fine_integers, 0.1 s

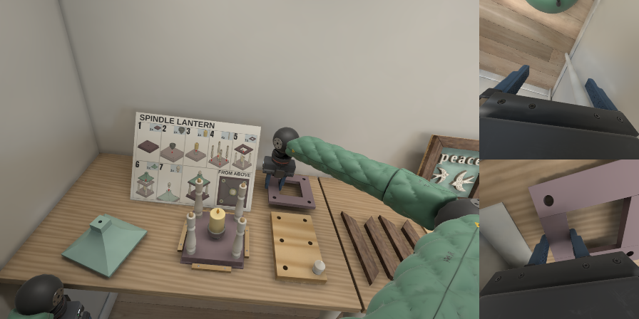R 779 -493 898, 0 1 -100, -19 -98 -1, 40. L 429 150 677, 0 0 -100, 0 100 0, 110. Camera 108 -199 1528, 79 -17 -59, -13 -98 12
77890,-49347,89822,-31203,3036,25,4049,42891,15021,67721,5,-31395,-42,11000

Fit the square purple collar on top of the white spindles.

77906,-49235,95330,-31240,3016,32,3050,42843,15046,67742,6,-31410,-21,11000
